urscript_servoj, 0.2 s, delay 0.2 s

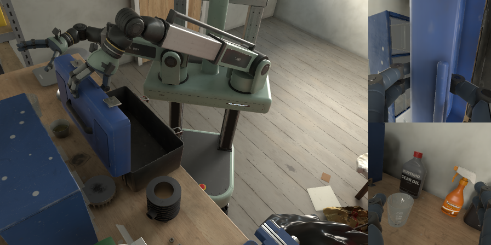R joints 90 96 10 83 -65 -11, 267 -705 1079, 90 -43 -7, -39 -86 33, 126, tips 0 -75 146, 12 74 147, -12 74 147. L joints -42 119 254 8 -80 -3, 578 -356 1187, 37 -52 -77, -55 54 -63, 31, tips 0 24 143, 12 -25 145, -12 -24 145. Torso joints 544. Camera 1190 -8 1708, -72 -6 -69, -13 99 6
servoj([1.5760, 1.6725, 0.010, 1.4458, -1.1367, -0.1901]) # right
rq_move(0) # right
set_thumb([0.000, -0.075, 0.146]) # right
set_index([0.012, 0.074, 0.147]) # right
set_middle([-0.012, 0.074, 0.147]) # right
servoj([-0.7355, 2.0690, 0.254, 0.1426, -1.3907, -0.0580]) # left
rq_move(192) # left
set_thumb([0.000, 0.024, 0.143]) # left
set_index([0.012, -0.025, 0.145]) # left
set_middle([-0.012, -0.024, 0.145]) # left
set_torso([0.544])

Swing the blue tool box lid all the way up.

servoj([-0.7800, 2.0010, 0.259, 0.0097, -1.2095, -0.0008]) # left
rq_move(139) # left
set_thumb([0.000, 0.039, 0.146]) # left
set_index([0.012, -0.041, 0.147]) # left
set_middle([-0.012, -0.038, 0.147]) # left
